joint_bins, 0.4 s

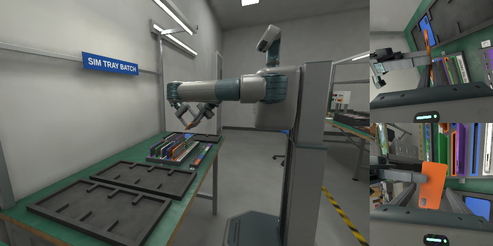R joints 89 29 -97 73 -50 105 -29, 552 -167 950, -68 18 -71, 69 -17 -71, 100. L joints 90 1 -98 123 43 -97 17, 534 -128 963, 68 -17 -71, -69 18 -70, 8. Torso joints 682. Base. Camera 152 997 1193, 37 -91 -19, -93 -37 -2

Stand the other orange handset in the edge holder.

142 151 123 143 109 127 109 188 128 160 153 109 202 142 104 0 127 128 128 128
